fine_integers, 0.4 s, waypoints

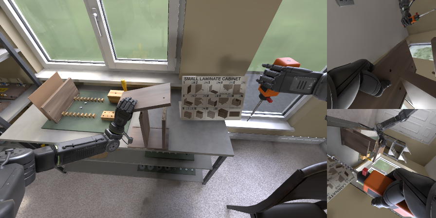R 510 -294 1265, 94 -2 -34, 0 100 -6, 28, tips 13 16 106, 20 66 109, 4 48 100, -10 47 98, -27 70 93. L 561 164 1078, 94 -33 13, 23 29 -93, 3, tips 24 -32 102, 16 -52 106, 3 -44 104, -11 -53 103, -25 -52 93. Base. Head 4 47. Camera 134 5 1511, 68 5 -73, 7 -100 0
51042,-29359,126466,-387,19177,-566,2808,1326,1622,10629,2004,6597,10882,448,4783,10030,-997,4695,9788,-2747,7025,9330,56147,16420,107800,-6636,14233,-12469,337,2432,-3175,10178,1577,-5158,10565,332,-4385,10384,-1101,-5254,10300,-2538,-5231,9252,0,0,0,697,8197

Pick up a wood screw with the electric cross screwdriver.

50999,-29341,126528,-387,19196,-563,1299,1064,4073,10239,1895,4994,10750,393,3466,9217,-880,3586,9235,-2818,7066,9256,56293,16612,106759,-5383,14614,-11875,0,2082,-7191,6967,1663,-2287,8968,410,-3032,9512,-1103,-5252,10303,-2546,-5227,9254,-2,-6,1,691,8194
